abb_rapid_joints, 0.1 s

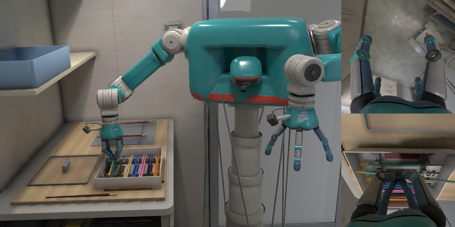R joints 5 51 -10 112 -127 100 50, 346 -419 865, 1 1 -100, -91 42 0, 4, tips 0 -8 122, 9 0 123, 0 9 122, -9 0 123. L joints 74 47 -66 89 -95 90 -34, 503 204 1010, 0 0 -100, 0 -100 0, 126, tips 0 73 123, 73 0 123, 0 -73 123, -73 0 123. Torso joints 520. Base. Camera 1394 208 1387, -89 -34 -29, -35 94 -4
T_ROB_R: MoveAbsJ [5.2,51.0,-9.5,112.3,-127.4,100.3,49.8], vmax, fine, tool0;
T_ROB_R: g_MoveTo 3.9;
T_ROB_R: Set_thumb [0.0,-8.1,122.4];
T_ROB_R: Set_index [9.3,0.0,122.5];
T_ROB_R: Set_middle [0.0,9.2,122.1];
T_ROB_R: Set_ring [-8.7,0.0,122.6];
T_ROB_L: MoveAbsJ [73.9,47.3,-66.3,89.2,-95.0,90.4,-34.3], vmax, fine, tool0;
T_ROB_L: g_MoveTo 126.1;
T_ROB_L: Set_thumb [0.0,72.7,123.1];
T_ROB_L: Set_index [72.8,0.0,123.1];
T_ROB_L: Set_middle [0.0,-72.8,123.1];
T_ROB_L: Set_ring [-72.8,0.0,123.1];
Set_torso [520.5];
Set_base [0.0,0.0,0.0];

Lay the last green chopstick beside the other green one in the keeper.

T_ROB_R: MoveAbsJ [3.5,51.2,-8.2,113.5,-127.7,98.3,49.3], vmax, fine, tool0;
T_ROB_R: g_MoveTo 0.0;
T_ROB_R: Set_thumb [0.0,-0.6,118.0];
T_ROB_R: Set_index [-2.2,0.0,116.2];
T_ROB_R: Set_middle [0.0,-1.2,115.9];
T_ROB_R: Set_ring [2.8,0.0,116.2];
T_ROB_L: MoveAbsJ [73.9,47.4,-66.3,89.3,-95.0,90.4,-34.2], vmax, fine, tool0;
Set_base [0.0,-0.1,0.0];
